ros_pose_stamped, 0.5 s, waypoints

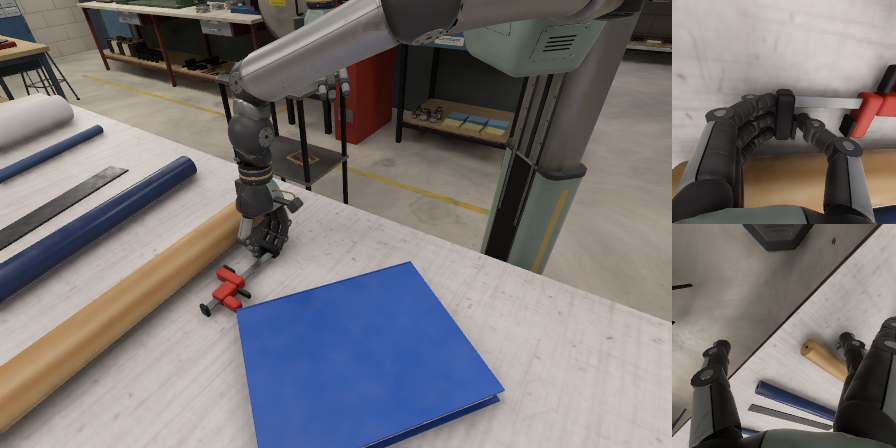R 489 6 254, 0 1 -100, -3 100 1, 126, tips 0 -74 145, 23 103 129, 0 73 147, -23 103 129. L 665 240 20, 7 8 -99, 68 73 10, 22, tips 0 22 145, 23 -18 147, 0 -18 147, -23 -18 147. Camera 598 833 510, -11 -78 -61, -98 17 -4
right_pose: {position: {x: 0.4890, y: 0.0060, z: 0.2543}, orientation: {x: -0.016, y: 1.000, z: 0.005, w: 0.000}}
right_gripper: {position: 0.1261}
right_thumb: {thumb_x: 0.0000, thumb_y: -0.0744, thumb_z: 0.1452}
right_index: {index_x: 0.0230, index_y: 0.1028, index_z: 0.1290}
right_middle: {middle_x: 0.0000, middle_y: 0.0728, middle_z: 0.1468}
right_ring: {ring_x: -0.0230, ring_y: 0.1028, ring_z: 0.1290}
left_pose: {position: {x: 0.6653, y: 0.2404, z: 0.0200}, orientation: {x: 0.367, y: 0.929, z: 0.050, w: 0.017}}
left_gripper: {position: 0.0223}
left_thumb: {thumb_x: 0.0000, thumb_y: 0.0223, thumb_z: 0.1450}
left_index: {index_x: 0.0230, index_y: -0.0176, index_z: 0.1468}
left_middle: {middle_x: 0.0000, middle_y: -0.0177, middle_z: 0.1467}
left_ring: {ring_x: -0.0230, ring_y: -0.0179, ring_z: 0.1465}

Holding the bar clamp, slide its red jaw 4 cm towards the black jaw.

right_pose: {position: {x: 0.5131, y: 0.0291, z: 0.2450}, orientation: {x: -0.143, y: 0.989, z: 0.040, w: 0.006}}
right_gripper: {position: 0.0949}
right_thumb: {thumb_x: 0.0000, thumb_y: -0.0580, thumb_z: 0.1450}
right_index: {index_x: 0.0230, index_y: 0.1029, index_z: 0.1292}
right_middle: {middle_x: 0.0000, middle_y: 0.0529, middle_z: 0.1466}
right_ring: {ring_x: -0.0230, ring_y: 0.1029, ring_z: 0.1292}
left_pose: {position: {x: 0.6504, y: 0.2464, z: 0.0774}, orientation: {x: 0.405, y: 0.913, z: 0.051, w: 0.024}}
left_gripper: {position: 0.0054}
left_thumb: {thumb_x: 0.0000, thumb_y: -0.0092, thumb_z: 0.1289}
left_index: {index_x: 0.0230, index_y: -0.0001, index_z: 0.1397}
left_middle: {middle_x: 0.0000, middle_y: -0.0007, middle_z: 0.1396}
left_ring: {ring_x: -0.0230, ring_y: -0.0011, ring_z: 0.1396}
